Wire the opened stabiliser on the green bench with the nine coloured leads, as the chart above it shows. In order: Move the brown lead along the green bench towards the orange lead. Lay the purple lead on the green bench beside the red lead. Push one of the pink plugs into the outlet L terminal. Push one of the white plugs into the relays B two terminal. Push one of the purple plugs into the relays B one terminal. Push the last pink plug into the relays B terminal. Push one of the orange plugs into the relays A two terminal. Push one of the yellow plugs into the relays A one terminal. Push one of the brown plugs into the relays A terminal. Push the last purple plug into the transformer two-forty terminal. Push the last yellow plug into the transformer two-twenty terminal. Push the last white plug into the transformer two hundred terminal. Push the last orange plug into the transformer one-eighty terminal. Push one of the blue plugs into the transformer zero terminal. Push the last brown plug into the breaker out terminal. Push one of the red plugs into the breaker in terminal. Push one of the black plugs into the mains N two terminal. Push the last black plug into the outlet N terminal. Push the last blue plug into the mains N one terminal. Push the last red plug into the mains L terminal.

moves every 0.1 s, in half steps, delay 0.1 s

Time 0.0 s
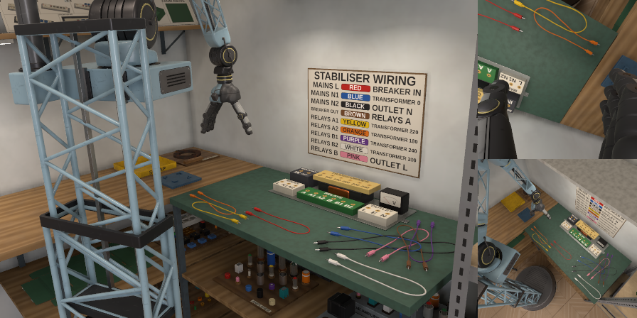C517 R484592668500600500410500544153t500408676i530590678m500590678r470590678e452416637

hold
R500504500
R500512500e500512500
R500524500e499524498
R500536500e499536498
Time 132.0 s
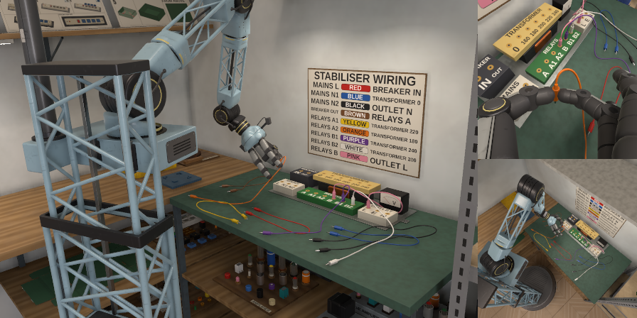C517 R536624649572565477473496404004t500484659i530595676m500510660r470596676e498473622

R615534462495474451500
R612548465497476460500
R599560472498482471500
R579566478501490484500
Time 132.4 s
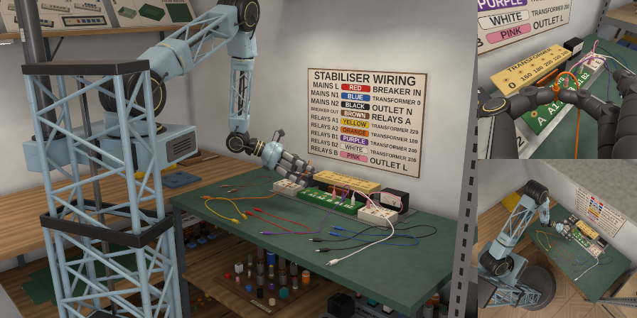C517 R560630642592538489489498401004t500484659i530595676m500510660r470596676e501490631

R553564487
R534558492500498497500
R516538498
hold
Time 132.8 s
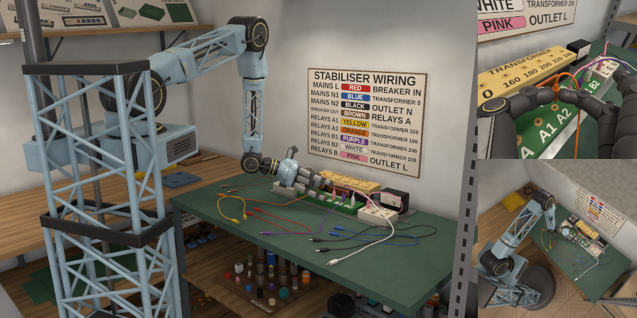C517 R573643639595531493493499400004t500484659i530595676m500510660r470596676e507506633

hold
hold
R502504499503500498500
R502510499504500495500
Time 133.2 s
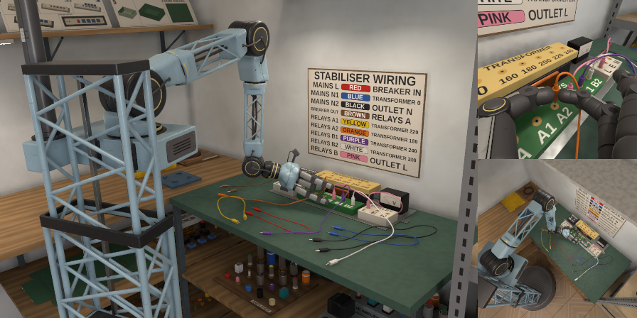C517 R573645639595531493493499400004t500484659i530595676m500510660r470596676e508508633

R502512499
R500512500
R500514500
R500516500
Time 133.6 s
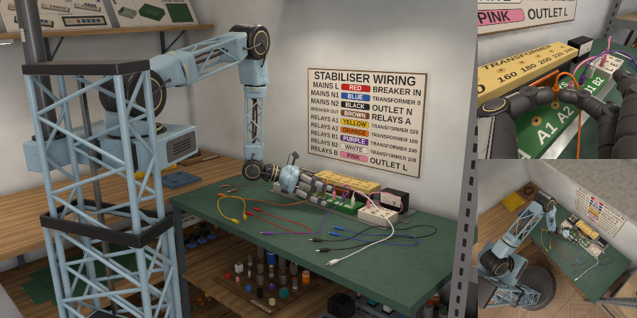C517 R574647639596529494493501400004t500484659i530595676m500510660r470596676e508512634

R500516500
R500514500
hold
R500508500
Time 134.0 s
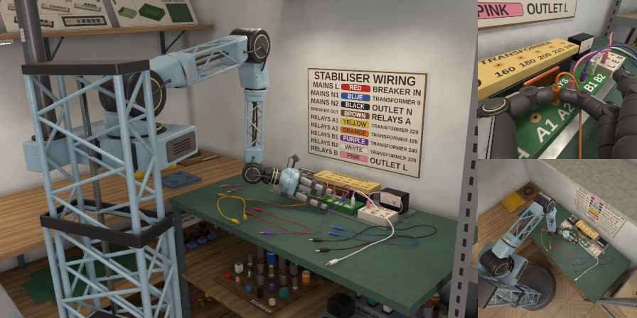C517 R574650639596528494493501400004t500484659i530595676m500510660r470596676e508515634

hold
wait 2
R499502498t500517489i500501500
R500500500t500511493i500510495m500484489r500509495
R502500499t500501498i500520489m500499497r500517490
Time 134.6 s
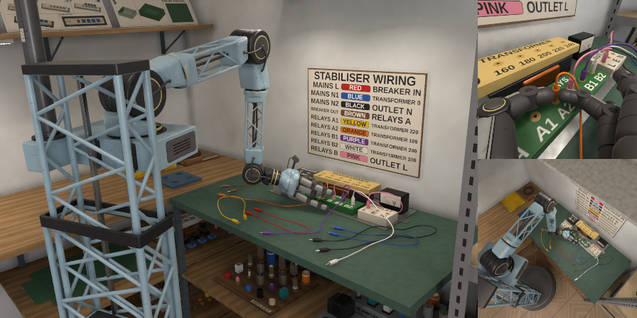C517 R574650639596528494493501400004t500484659i530595676m500510660r470596676e508515634

R504498499497500500500t500496499i500522486m500507500r500527482
R510498500494500499500t500495500i500519487m500508500r500521485
R513496500493500500500t500495500i500513490m500509501
R508498501t500498500i500507494m500504500
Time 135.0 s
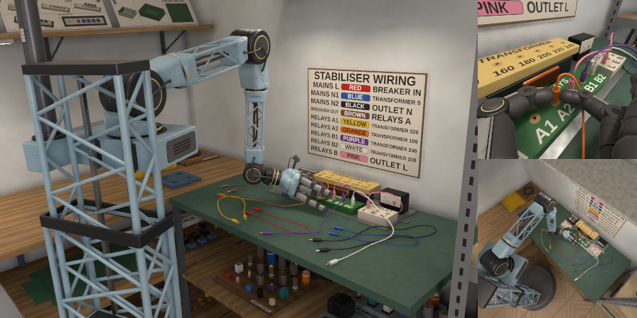C517 R575650639596528493493499400010t500481658i530618663m500515660r470620661e508515635

Rm500501500
hold
R500500500m500499500
Rt500503500m500498500
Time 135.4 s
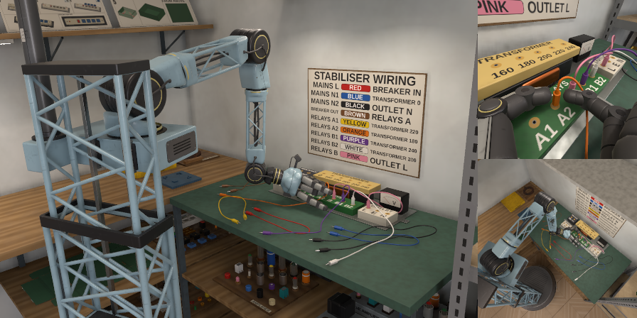C517 R576650639596528493493497400016t500479658i530624657m500519660r470624657e508515634

R502500499t500505500m500495500
Rt500505500
Rt500504500m500495500
Rt500499500m500499500
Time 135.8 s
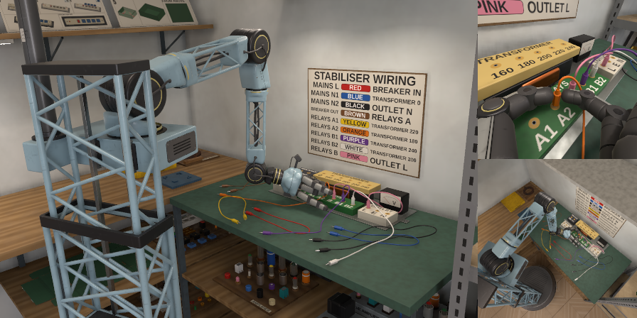C517 R576650639596528493493497400009t500483658i530625657m500515660r470624657e508515634

Rt500505497i500497503m500490495r500497503
Rt500511493i500494505m500481489r500493506
Rt500516491i500493506m500476484
Ri500492506m500477485r500492506
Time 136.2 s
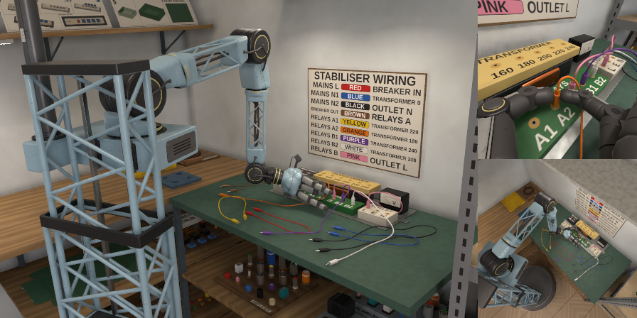C517 R576650639596528493493497400006t500483657i530622659m500513660r470622659e508515634

R500500500t500515491i500492506m500477485r500492506
Ri500492506r500492506
Ri500492505r500492505
Ri500492505m500476485r500492505
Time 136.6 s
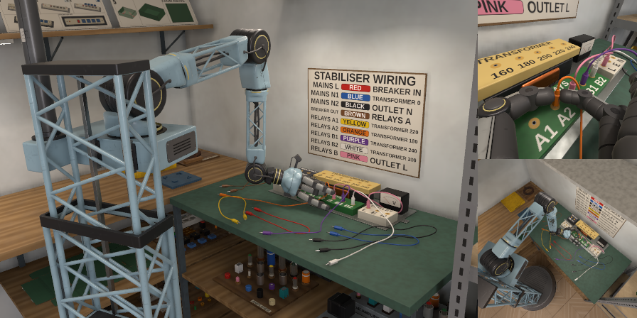C517 R576650639596528493493497400005t500484657i530613666m500512659r470612667e508515634

Ri500492505r500492505
R500502500i500492505r500492505
R500506500i500492504r500494503
R500512500
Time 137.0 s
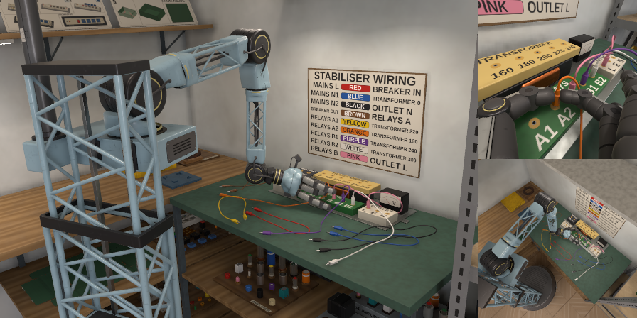C517 R576650639596528493493497400005t500485657i530603672m500512659r470603673e508515634

R499516498i500495502
R499520498i500496502r500497501
R499520498
R500516500r500496501
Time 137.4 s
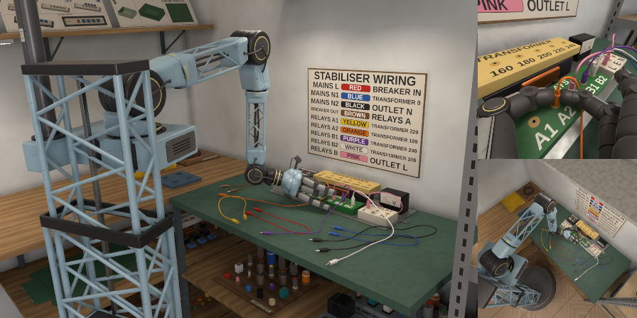C517 R576651639596528493493497400005t500485657i530596675m500512659r470598675e509516635

hold
hold
R499506498
R499500498
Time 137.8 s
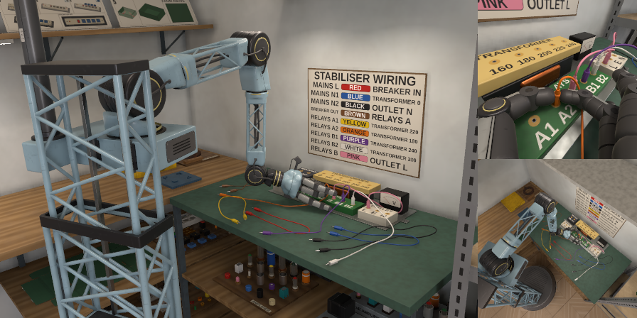C517 R576652639596528493493497400005t500485656i530594677m500513659r470594676e509517635

R500498500
R500496500
hold
hold
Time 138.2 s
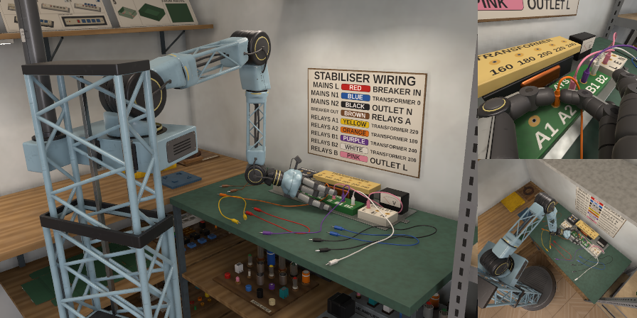C517 R576651639595529493493497400005t500485657i530594677m500513659r470594676e509516635

hold
hold
R499496498
R499494498
hold
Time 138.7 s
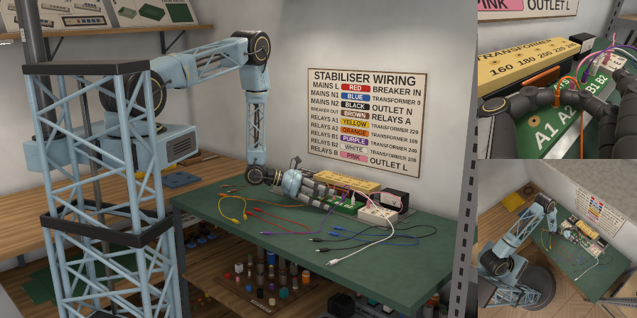C517 R576651639596528493493497400005t500485657i530594677m500513660r470594676e508516635

hold
R499498498t500513493i500503498m500479487r500503499
Rt500504497i500515492m500491493r500512494
Rt500494500i500517490m500505499r500522488
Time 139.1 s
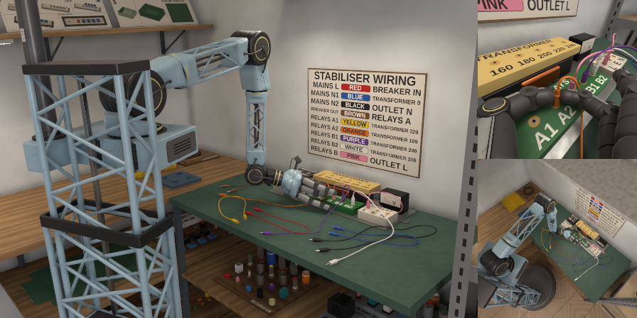C517 R576651639596528493493497400005t500485657i530596676m500513660r470596675e508516635

Rt500490501i500522486m500510500r500521487
R497496500t500490501i500519487m500511501r500516489
R491496502r500511491
R478492504t500497500m500503500
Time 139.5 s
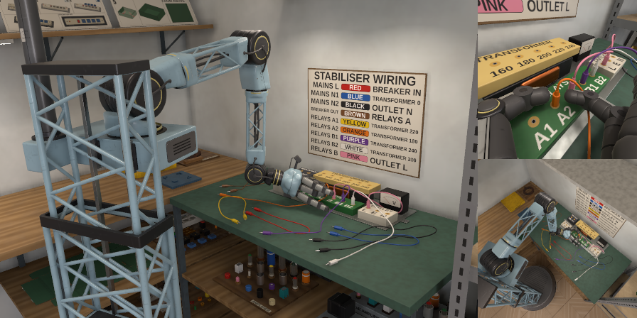C517 R576650639596528493493497400023t500476658i530621660m500522660r470619662e508516635

R466486508
R456478521t500501500
R450472533
R441468545
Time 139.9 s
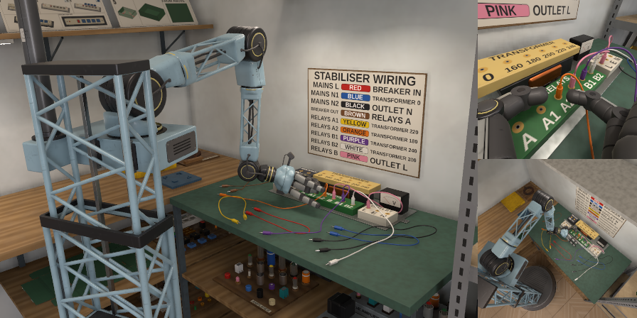C517 R568647642596529493493497400026t500474657i530624657m500523660r470624657e506513636

R437462549
R440450536500500503500
R446440519500500510500
R452442499499502526500
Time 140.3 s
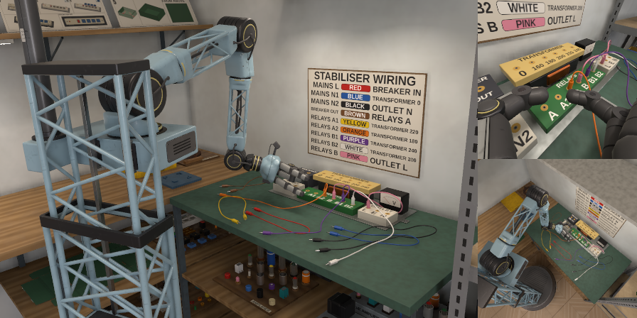C517 R555638650595530493494497400025t500475658i530624657m500523660r470624657e498505639

R454450493500502540500
R453460485502504549500
R451468479501504557500
R451476475500500563500
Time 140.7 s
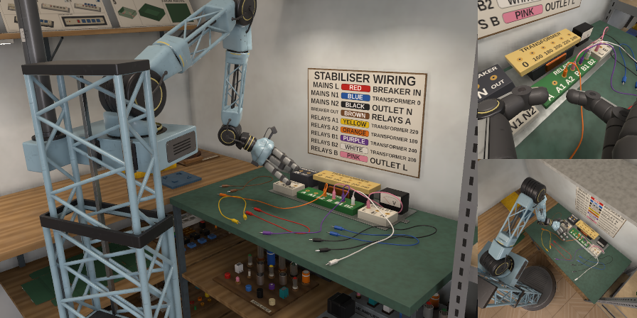C517 R545629648583555492493495400025t500475658i530624657m500523660r470624657e498482629

R451482472500492563500
R454490470499482558500
R457494470497472555500e522436397
R461498469493466550500
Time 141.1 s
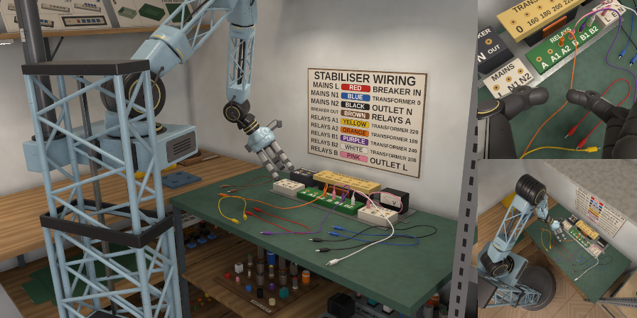C517 R534626642555584496504492400025t500475658i530624657m500523660r470624657e502461608

R468502472493464543500
R473504478494466538500e501474462
R477506483492470532500
R479504483491474527500
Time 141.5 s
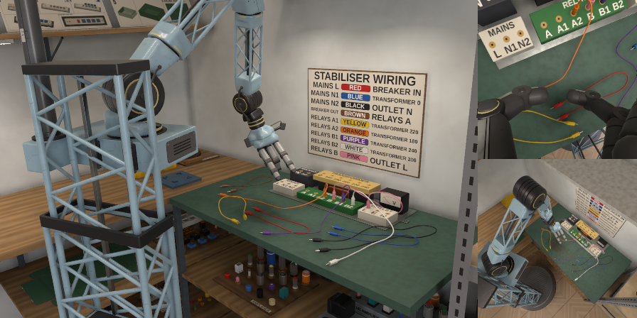C517 R527627637530595501531491405025t500475658i530624657m500523660r470624657e504454595

R483508481489476526500e550516444
R481508482489474526500e564526433
R480510480485472527500e568536435
R474512479482470526500e567546443
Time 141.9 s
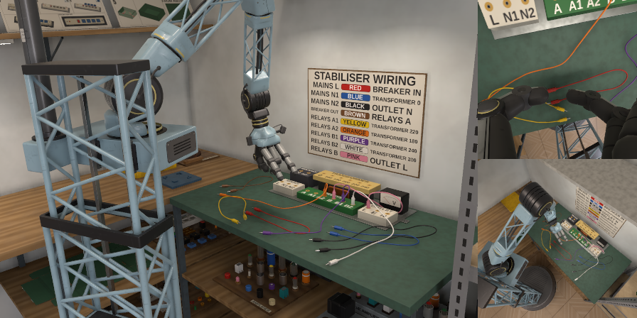C517 R522628633513599497549490414025t500475658i530624657m500523660r470624657e511455586

R470516478478466530500e567556453
R468518474473460531500e565566470
R464522472474454528500e551564494
R460526470474450522500
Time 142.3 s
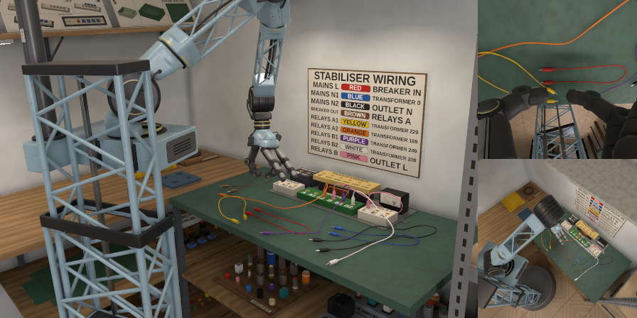C517 R516631628497598481572489432025t500475658i530624657m500523660r470624657e524466578

R457528467480446513500
R459530466489442506500
R459530466494440502500
R462530466497440500500
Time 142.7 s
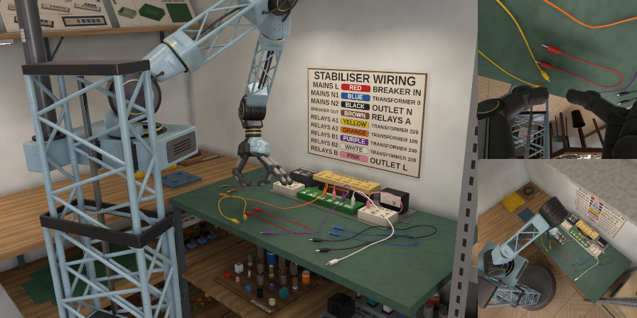C517 R507637621500595468594489467025t500475658i530624657m500523660r470624657e528474583

R465532471499444498500
R466534473502452499500
R471540475500468500500
R477546480500482500500
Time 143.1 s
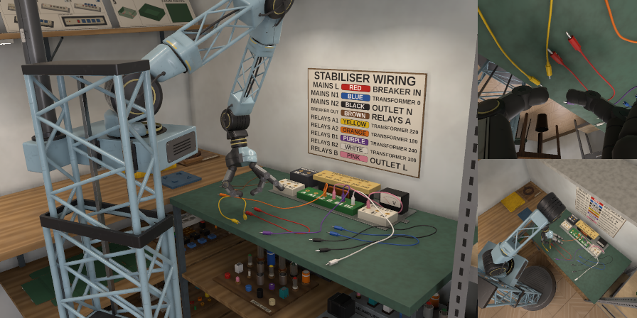C517 R500644615512595470599489505025t500475658i530624657m500523660r470624657e525476592

R486536488
hold
hold
hold
